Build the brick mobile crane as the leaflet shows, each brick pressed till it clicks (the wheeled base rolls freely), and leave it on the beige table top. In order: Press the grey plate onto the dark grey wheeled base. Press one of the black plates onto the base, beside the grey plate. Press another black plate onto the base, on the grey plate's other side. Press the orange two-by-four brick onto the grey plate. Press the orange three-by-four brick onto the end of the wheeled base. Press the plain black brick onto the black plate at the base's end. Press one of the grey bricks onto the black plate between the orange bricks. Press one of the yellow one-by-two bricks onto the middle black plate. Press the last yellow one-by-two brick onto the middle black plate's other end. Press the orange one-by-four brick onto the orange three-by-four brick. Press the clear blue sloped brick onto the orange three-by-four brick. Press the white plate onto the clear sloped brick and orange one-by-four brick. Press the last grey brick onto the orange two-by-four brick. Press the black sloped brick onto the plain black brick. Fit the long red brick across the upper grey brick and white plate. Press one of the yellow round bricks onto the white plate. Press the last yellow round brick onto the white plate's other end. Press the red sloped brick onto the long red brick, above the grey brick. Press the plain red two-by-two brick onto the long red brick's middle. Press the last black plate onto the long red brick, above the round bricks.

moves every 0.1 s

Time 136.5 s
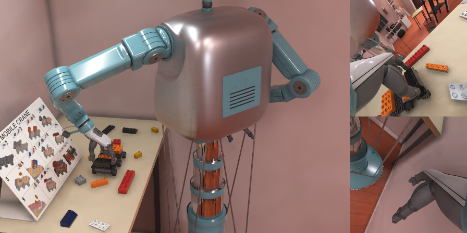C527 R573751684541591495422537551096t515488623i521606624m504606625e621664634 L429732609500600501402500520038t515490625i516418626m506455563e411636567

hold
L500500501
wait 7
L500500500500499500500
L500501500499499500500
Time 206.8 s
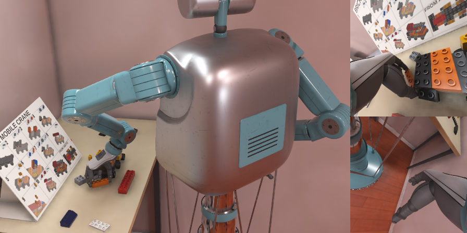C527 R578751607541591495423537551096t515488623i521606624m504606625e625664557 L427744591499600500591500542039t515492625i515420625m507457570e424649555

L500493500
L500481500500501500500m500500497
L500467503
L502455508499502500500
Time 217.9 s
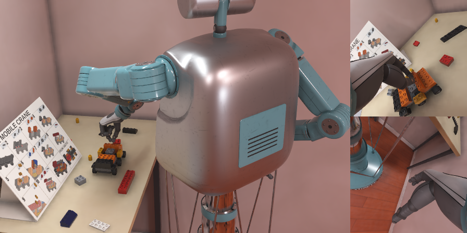C527 R577751607541591495423538551096t515488623i521606624m504606625e625664557 L434724636500600501598500481000t515460623i517449624m506457570e432636574

L510490483i499496501
L505495490m500500502
hold
hold
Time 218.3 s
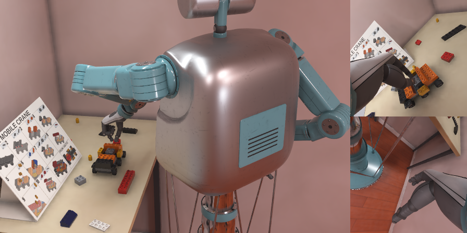C527 R578751607541591495423538551096t515488623i521606624m504606625e625664557 L437720631500600501598500480000t515462624i516444625m506457573e430634572

hold
hold
hold
hold
L499491494t500506500i499494500
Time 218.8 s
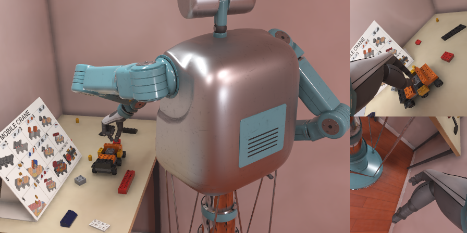C527 R578751607541591495423538551096t515488623i521606624m504606625e625664557 L437720631500600500598500481000t515462624i516444625m506457574e430634572

L496484486500498500500t500512500i499488500
L491488474502488501500t500517500i499483500
L489499462504478502500t500518500i499481500
L486507450505472503500t500519500i500481500
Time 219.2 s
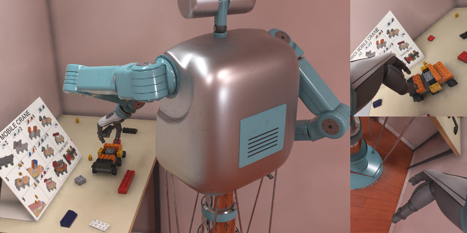C527 R578751607541591495423537551096t515488623i521606624m504606625e625664557 L434716618497600504600502501024t515480624i515425625m506457574e425632567

L484510442506470504500t500519500i500482500
L482512439506470504500t500516500i500485500
L482512439505470504500
L482513439505470503500e485511468
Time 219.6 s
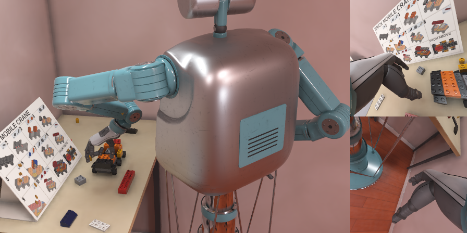C527 R578751607541591495423537551096t515488623i521606624m504606625e625664557 L429720596490599510592506538050t515497625i515409625m506457574e418638555

L483513439505470503500
L483512439505470503500
L482511440505469504500
L482512440505469504500
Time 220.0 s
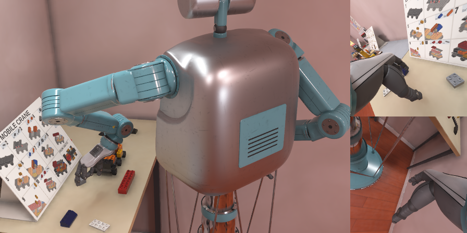C527 R578751607541591495423537551096t515488623i521606624m504606625e625664557 L421726568479597511563505578052t515499624i515407625m506457574e413641539

L483512441506470504500
L485511447506470503500
L487510456505472503500
L490512468503482502500
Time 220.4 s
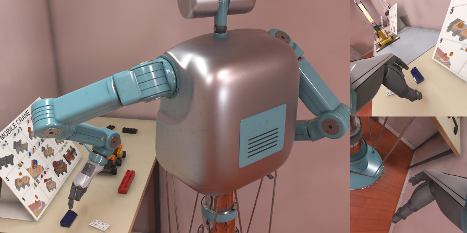C527 R578751607541591495423537551096t515488623i521606624m504606625e625664557 L416730547470595508527500596052t515499624i515407625m506457574e411642522

L493514478
L497510488
hold
hold
hold
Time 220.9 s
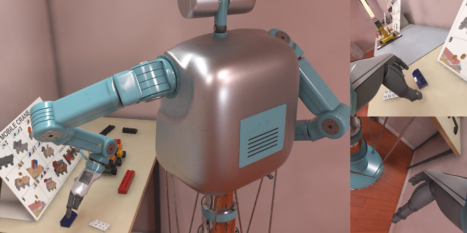C527 R578751607541591495423537551096t515488623i521606624m504606625e625664557 L415734542470595508524500597052t515499624i515407625m506457574e411643518

hold
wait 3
L492506498
L485513495
L484517494
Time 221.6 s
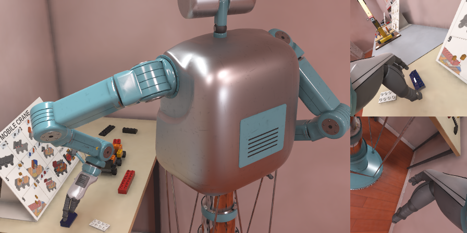C527 R578751607541591495423537551096t515488623i521606624m504606625e625664557 L411737541470595508524500597052t515499624i515407625m506457574e411643518

L488518496
L493517499
L498515500
L500509500
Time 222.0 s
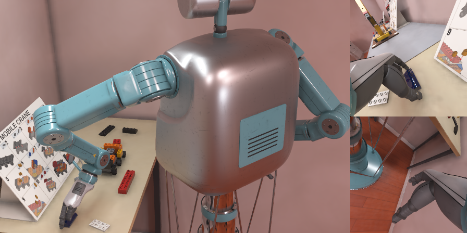C527 R578751607541591495423537551096t515488623i521606624m504606625e625664557 L409744540470595508524500597052t515499624i515407625m506457574e412646519

hold
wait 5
Lt500495500i500505500
hold
Li500505500
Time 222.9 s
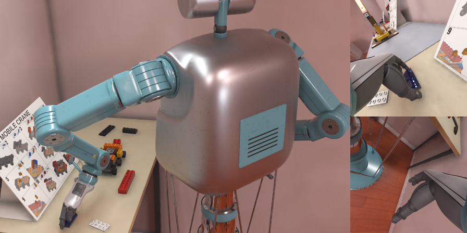C527 R578751607541591495423537551096t515488623i521606624m504606625e625664557 L408744540470595508524500597047t515496624i515411625m506457574e413646519

Lt500496500i500505500
Lt500496500i500505500
Lt500496500i500505500
Lt500496500i500505500
Lt501495500i501506500
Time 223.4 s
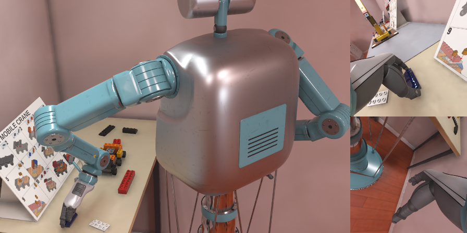C527 R578751607541591495423537551096t515488623i521606624m504606625e625664557 L408744540470595508524500597041t515492624i515416625m506457574e413646519

Lt501484499i501516499m500500497
Lt502474497i503526496
Lt502472496i503527495m500500497
Lt502470495i503528494m500500497
Lm500500497
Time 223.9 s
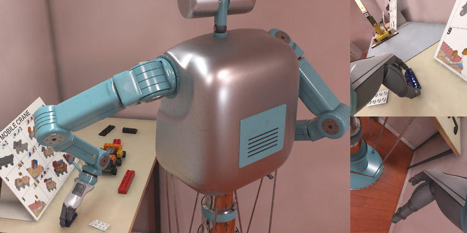C527 R578751607541591495423537551096t515488623i521606624m504606625e625664557 L408744540470595508524500597038t515491624i516418625m506457570e413646519

Lm500500497
L500499500500495500500m500500497
L501495501500488500500
L501490501500480500500i502529494m500500497
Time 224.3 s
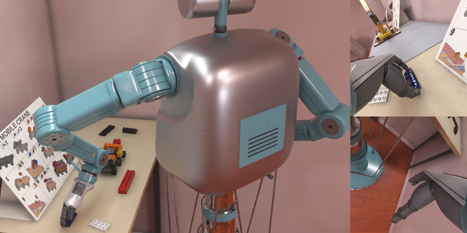C527 R578751607541591495423537551096t515488623i521606624m504606625e625664557 L409743540469595505517500599038t515490624i516418625m506457567e413646520

L500486502500471500500
L499483502500465500500e497492503
L499482502500462500500t503471495m500499498
L499481502500461499500
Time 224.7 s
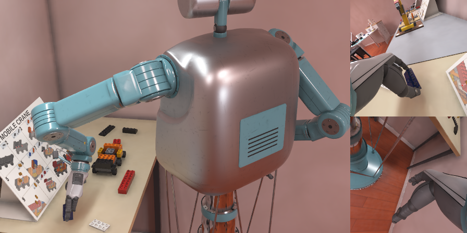C527 R578751607541591495423537551096t515488623i521606624m504606625e625664557 L408736540470595491471499596038t515490624i516418625m506456564e411644520

L500481501500461499500
L499481502500461500500
L498482502500460500500
L498482501500461500500
